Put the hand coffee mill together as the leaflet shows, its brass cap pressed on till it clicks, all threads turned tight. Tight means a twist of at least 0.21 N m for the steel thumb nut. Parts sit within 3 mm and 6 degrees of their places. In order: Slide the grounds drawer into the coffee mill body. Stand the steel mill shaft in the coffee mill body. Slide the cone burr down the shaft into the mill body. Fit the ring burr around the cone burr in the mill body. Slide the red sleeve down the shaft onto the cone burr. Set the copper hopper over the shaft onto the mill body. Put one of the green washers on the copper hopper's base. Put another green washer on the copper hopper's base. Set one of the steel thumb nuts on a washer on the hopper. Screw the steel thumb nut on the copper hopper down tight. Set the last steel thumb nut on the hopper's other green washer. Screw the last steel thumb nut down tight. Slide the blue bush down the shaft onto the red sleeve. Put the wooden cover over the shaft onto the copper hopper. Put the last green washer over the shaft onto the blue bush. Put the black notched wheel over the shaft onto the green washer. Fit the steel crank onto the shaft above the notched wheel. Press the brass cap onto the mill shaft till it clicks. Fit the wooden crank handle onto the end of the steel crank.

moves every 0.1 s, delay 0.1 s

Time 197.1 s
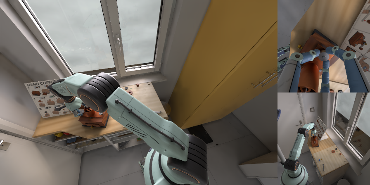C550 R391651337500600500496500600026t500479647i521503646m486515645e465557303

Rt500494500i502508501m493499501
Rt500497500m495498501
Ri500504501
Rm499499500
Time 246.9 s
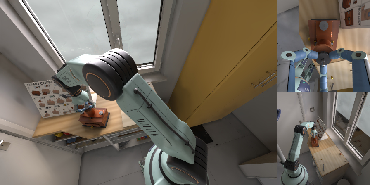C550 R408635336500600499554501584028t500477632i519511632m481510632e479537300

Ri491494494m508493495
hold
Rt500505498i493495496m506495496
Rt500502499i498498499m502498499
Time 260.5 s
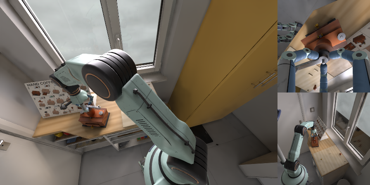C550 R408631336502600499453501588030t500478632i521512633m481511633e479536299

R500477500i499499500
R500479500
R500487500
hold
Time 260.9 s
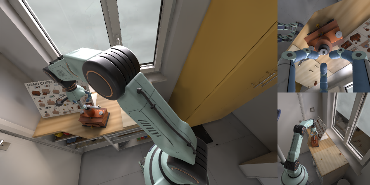C550 R408623336501600499453501588029t500478632i520511633m481511633e481534298

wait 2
Rt500498503i502501502m498501502
Rt500486510i512507510m487508510
Rt500467516i531518516m468518516
Rt500455512i544525511m456525511
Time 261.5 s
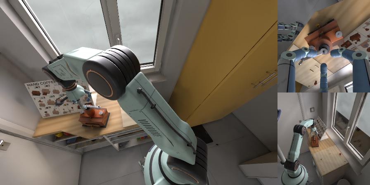C550 R408623336502600499453501588060t500462644i533519644m467519644e481534298

Rt500462504i538522503m462522503
Rt500473497
Rt500486497
hold
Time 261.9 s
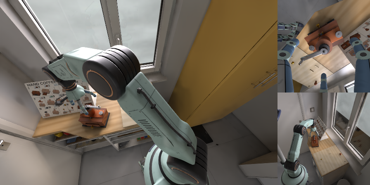C550 R408623336502600499453501588142t500420647i570540647m429541647e481534298

Rt500498500i501501499m500500499
R502495501t500513500i490495499m510494499
R507486501500501500500
R518486503500504500500t500511499i491495499m509495499
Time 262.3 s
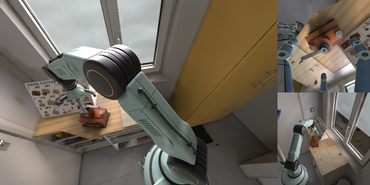C550 R410620336501600500454501589128t500429647i562536647m438536647e483532298

R533494505500506500500t500506500i491494500m510495500
R544505506500508500500t500505500i490494500m511494500
R549514507500509500500t500505500i490494500m511494500
R550521508500509500500t500506500i490494500m510494500
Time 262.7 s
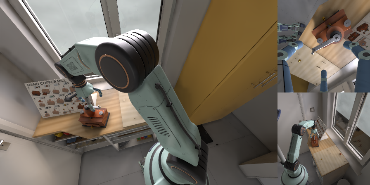C550 R427622339501600499465501593105t500436647i551530647m450529647e494524297

R548524508500508499500t500507500i490494500m510494500
R547526507500508499500t500508500i490494500m510494500
R547527506501509500500t500509500i490494500m510494500
R547528507501509500500t500509500i490494500m510494500
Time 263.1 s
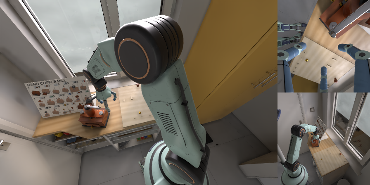C550 R448633342501600500477500597080t500446647i539522647m461522647e503520298

R547529507500508500500t500509500i489494500m510494500
R545530507500508500500t500511500i489494500m510494500
R546531507500508499500t500512500i489494500m511494500
R545531507500508499500t500512500i491495500m509495500
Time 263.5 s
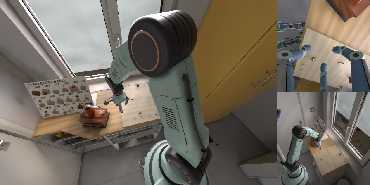C550 R469647345500600499489501599052t500459647i527515647m474515647e508520302

R544531507501508500500t500512500i495497500m505497500
R545532506501508500500t500512500i497498500m503498500
R544531506500508500500t500502500i496498499m504498499
R539528506500507500500t500505498i489494496m510494496
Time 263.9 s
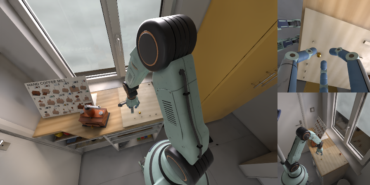C550 R489661348500600499502501600034t500472647i521512647m480512647e512523311

R531523505501505500500t500503499i497498499m503498499
R519515503501503499500t500510497i492496496m508496496
R508506501500502499500t500502501i505503502m495503502
Rt500501500i499500500m501500500
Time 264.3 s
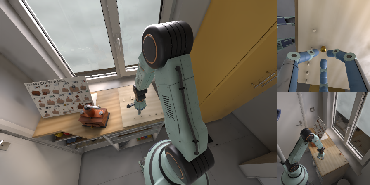C550 R498668350500600500507500600020t500479645i514508644m486508644e514526317

Rt500498502i506503503m494503503
Rt500499501
R500506500
R499516499
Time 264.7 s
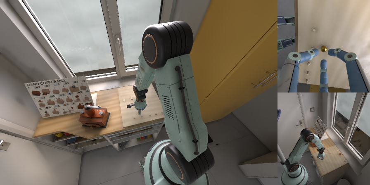C550 R498669350500600500508500600029t500477646i519511647m481511647e513527318

R499520499i501501500m499501500
R500518500
R500511500
R500505500
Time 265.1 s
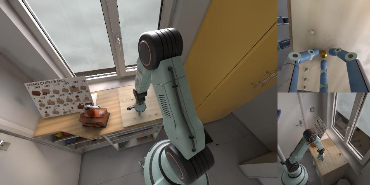C550 R498676349500600499508501600031t500477647i520512647m480512647e511532322

R500501500
hold
hold
Rt500505500i496497500m504497500
hold
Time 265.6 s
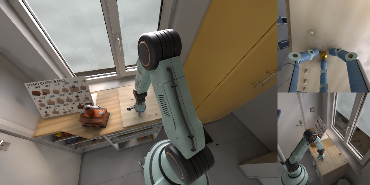C550 R498676350500600500508500600029t500478647i519511647m481511647e511532323

Rt500505500i496497500m504497500
Rt500505500i495497500m505498500
Rt500505500i495498500m505498500
Rt500505500i495497500m505497500
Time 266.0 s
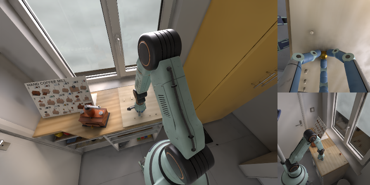C550 R498676350500600500508500600016t500484647i514508647m486508647e511532323

Rt500501500i499499500m501499500
Rt500506497i491495495m508495495
Rt500512493i484491490m516491490
Rt500517491i479488486m520488486
hold
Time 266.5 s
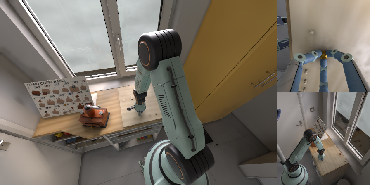C550 R498676349500600500508500600012t500486646i512507646m488507646e511532323

Rt500515492i481488487m519489488
hold
hold
hold
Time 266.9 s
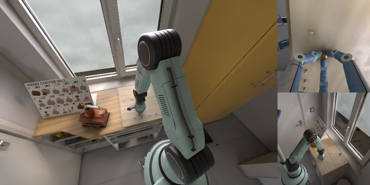C550 R498676350500600500508500600011t500486646i512507646m488507646e511532323

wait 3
R497487500
R493473499500499500500
R485464497500497500500
R476459496500496500500
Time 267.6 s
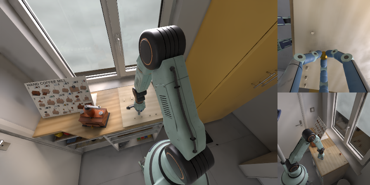C550 R496668349500600500506500600011t500486646i512507646m488507646e512526315

R468458495500496500500
R464462494500495500500
R462465494499495500500
R461467495499495500500
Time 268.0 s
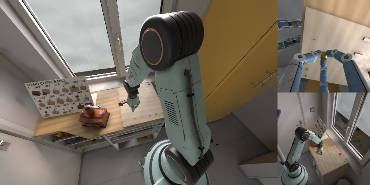C550 R481651347500600501499499600011t500486646i512507646m488507646e512518303

R458467494499494500500
R457469494500494500500
R456471494500494500500
R456472493499493501500
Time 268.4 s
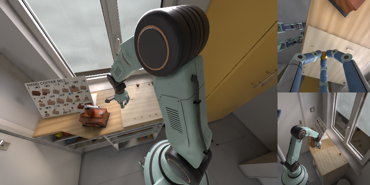C550 R463636344501600501490500600011t500486646i512507646m488507646e508517297

R456474493499493501500
R454474494500494500500
R453475493500494500500
R453477493499493501500
